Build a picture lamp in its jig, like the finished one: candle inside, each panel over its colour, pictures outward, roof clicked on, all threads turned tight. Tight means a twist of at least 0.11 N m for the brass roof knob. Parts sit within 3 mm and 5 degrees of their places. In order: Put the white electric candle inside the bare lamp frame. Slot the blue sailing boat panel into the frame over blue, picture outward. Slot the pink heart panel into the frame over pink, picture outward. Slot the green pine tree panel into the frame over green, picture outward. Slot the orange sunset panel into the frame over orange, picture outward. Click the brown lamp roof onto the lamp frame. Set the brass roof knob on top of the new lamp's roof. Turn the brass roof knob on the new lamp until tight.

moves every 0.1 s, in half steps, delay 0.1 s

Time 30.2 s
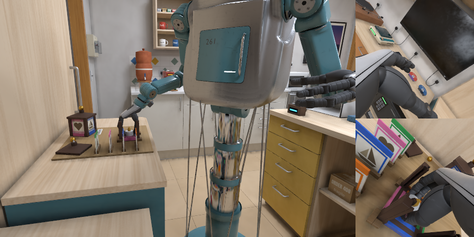C515 R440583500502600498402502479032t515522624i524569625m506569625e516512552 L564513361409515538535483592096t515512623i521394624m504394625e631520434

R500504502t500502500i500499500m500499500
Rt500499500i500501500m500501500
R502502502t500499500m500502500
R502484502t500498500i500502500m500502500
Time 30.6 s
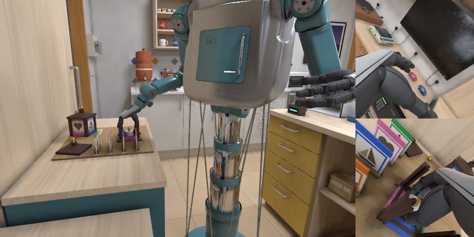C515 R440583500502600498402502479034t515521624i524570625m506570625e516512552 L564513361409515538535483592096t515512623i521394624m504394625e631520434

R502462502t500498500i500503500m500503500
R500438502500500502500t500495500i500506500m500506500e497480524
R500426500502500504500t500496500e497478526
R500434500e500482518
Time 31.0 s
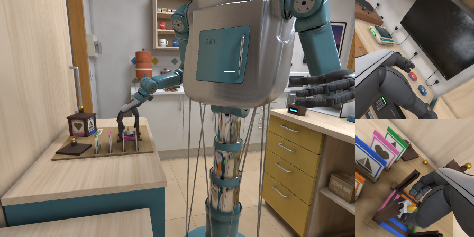C515 R440572500501600499402501479043t514517624i524575625m506576625e516508556 L564513361409515538535484592096t515512623i521394624m504394625e631520434

R500452500502500502500e501490512
R500474500t501500500i500501500
hold
hold
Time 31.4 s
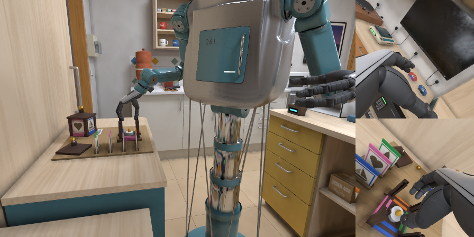C515 R440565500500600499402500479046t515516624i524577625m506577625e516507557 L564513361409515538535483592096t515512623i521394624m504394625e631520434

hold
R500520504t500497500i500503500m500503500
R499540506
R499552508502500500500m500503500
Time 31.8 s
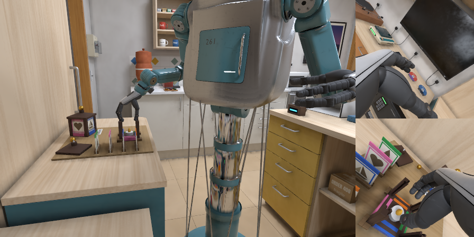C515 R440569501500600499402500479049t515515624i524579625m506579625e516508557 L564513361409515538535483592096t515512623i521394624m504394625e631520434

R497554506
R500550504
R500542504
R500534502
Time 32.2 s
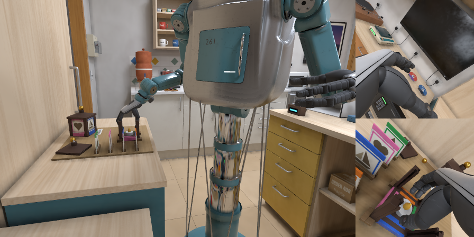C515 R440580502500600500402500479051t515514624i524580625m506580625e517510553 L564513361409515538535483592096t515512623i521394624m504394625e631520434

R500530500
R500518500
R500506500
hold
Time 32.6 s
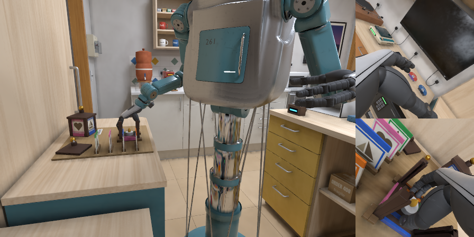C515 R440584502500600500402500479051t515514624i524580625m506580625e517512552 L564513361409515538535483592096t515512623i521394624m504394625e631520434

hold
Rt500506500i500495500m500494500
Ri500490500m500489500
Ri500495500m500493500
Rt500504500i500495500m500495500
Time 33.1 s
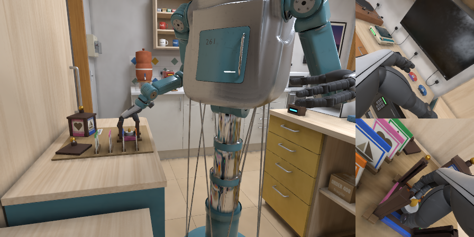C515 R440584502500600500402500479038t515519624i524572625m506572625e517511552 L564513361409515538535483592096t515512623i521394624m504394625e631520434

Rt500504500i500497500m500498500
Rt500504500m500498500
Rt500502500i499499500
Rt501510498i499495499m500495498
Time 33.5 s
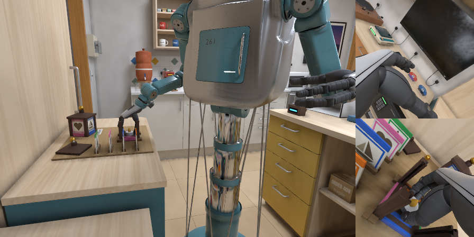C515 R440584502500600500402500479034t515522624i524571625m506571625e517511552 L564513361409515538535483592096t515512623i521394624m504394625e631520434

Rt501518495i499491498m500491497
Rt501518495i499491498
R500488498t501517496i499490498m500490497
R500468496t501514497i499491498m500491498
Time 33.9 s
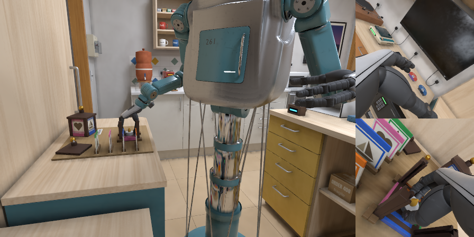C515 R440584502500600500402500479030t515524624i524570625m507570625e517511552 L564513361409515538535483592096t515512623i521394624m504394625e631520434

R501454494t501513497
R503452492t501512498i499494499m499493499
R503464492t501509498i499495499m499495498
R500482496t501507499i499496500m500496499
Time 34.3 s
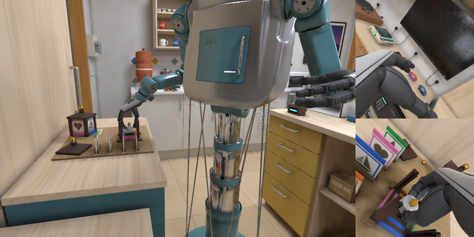C515 R441574501500600500402500479031t515523624i524569625m506569626e517510554 L564513361409515538535483592096t515512623i521394624m504394625e631520434

Rt500505499i499497500m500497499
Rt500504499i500498499
R500500500t500503499i500498499m500498499
R500502500t500502500i500499500m500499500
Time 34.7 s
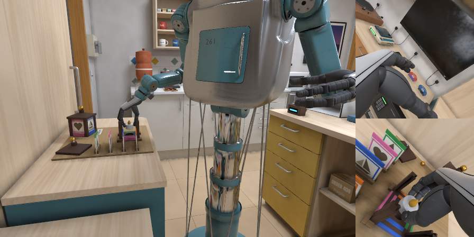C515 R441573501500600500402500479032t515522624i524569625m506569625e517510554 L564513361409515538535483592096t515512623i521394624m504394625e631520434

R500514498502498500500t500505500i499498500m500498500e494502499
R500528498506498501500t500509499i499496500m500496499e493508491
R498534498506500501500t500511498i499495499m500495498
R500532498506502499500t500507498i500496499m500496498
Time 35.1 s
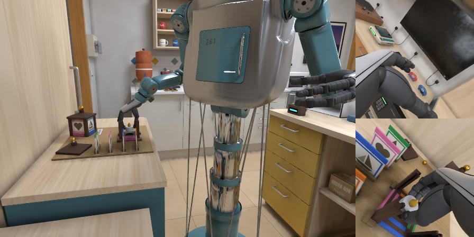C515 R440578501500600503402501478031t515523625i524569626m506569626e516511553 L564513361409515538535484592096t515512623i521394624m504394625e631520434

R500524500t500505499i500497499m500497499
R500516500502500500500t500504499i500498499m500498499
R500508498i500499500m500498500
R500504496498500500500t501506499
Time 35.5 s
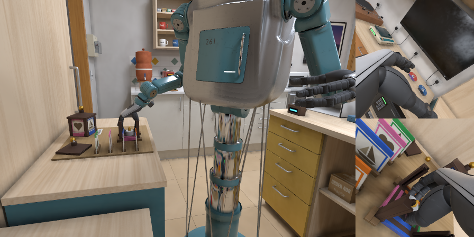C515 R440582500500600505402501478032t515522624i524569625m506569625e516513550 L564513361409515538535483592096t515512623i521394624m504394625e631520434

R500504498494500499500t501508499i499497500m500496499
R500506502490500497500i499496499
R499510506488500497500
R499512506490500497500t500506499i500497499m500497499
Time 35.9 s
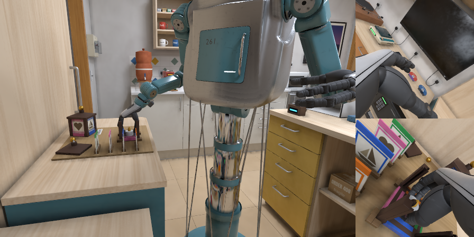C515 R440582500501600499402501478031t515522624i524569625m506569625e516512552 L564513361409515538535484592096t515512623i521394624m504394625e631520434

hold
R502510504t501507499
Rt501509498
R502508502t501510498i499496499m500496499
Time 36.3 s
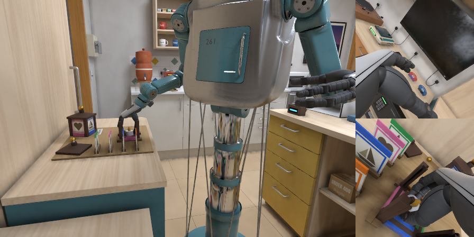C515 R440583500501600497402501478031t515522624i524569625m506569625e515511553 L564513361409515538535483592096t515512623i521394624m504394625e631520434

hold
Rt501511498i499495499m500495499
Rt501512498
R502494502
R500476504
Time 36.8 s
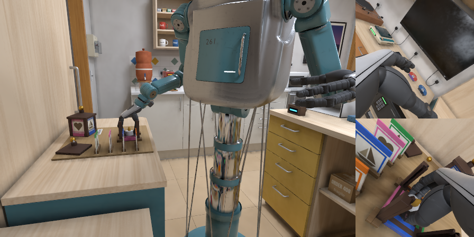C515 R440583500502600497402501478031t515523624i524569625m506569625e515511553 L564513361409515538535483592096t515512623i521394624m504394625e631520434

R497460506502498502500t501511498
R497456508504498502500t500509498
R499468508504498502500t500507499i500496500m500496499
Rt500506499
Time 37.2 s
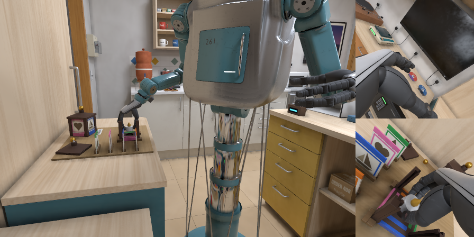C515 R440576502501600499403500477031t515523624i524569625m506569625e515508556 L564513361409515538535484592096t515512623i521394624m504394625e631520434

R498496502i500497499m500497499
Rt500505499i499498499
R500500500t500504499m500498499
R500504500
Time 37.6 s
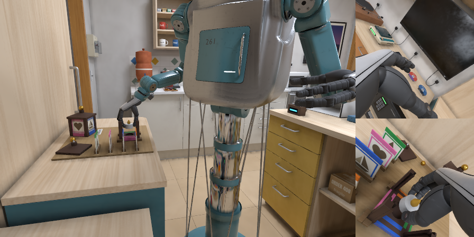C515 R440575502500600499403500477032t515522624i524570625m506569625e515508556 L564513361409515538535483592096t515512623i521394624m504394625e631520434

R500514500t501507499i500497500m500497499
R500526500496500498500t501510498i500496499m500495499
R500532500t501513498i499494499m500494499
R500530502496500498500t501512498
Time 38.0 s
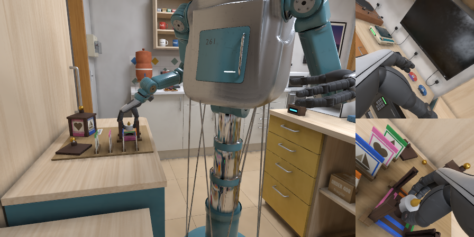C515 R440578502501600498403501477031t515523624i524569625m506569625e515509555 L564513361409515538535483592096t515512623i521394624m504394625e631520434

R500522500t501511498i499495499
R500514500t500508498i500496499m500495498
R500508502t500506499i500497499m500496499
R500506504t500504499m500497499
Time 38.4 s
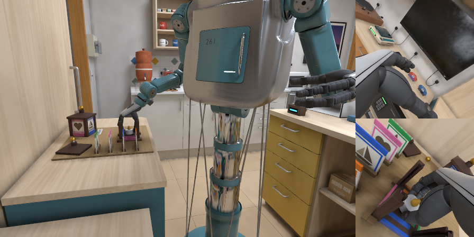C515 R440583502502600497403501477031t515523624i524569625m506569625e515510555 L564513361409515538535483592096t515512623i521394624m504394625e631520434

R500504502506500501500i499498500
R500506498510500501500
R502506496512500503500t501508499i499497500
R502506496510500503500m500496499
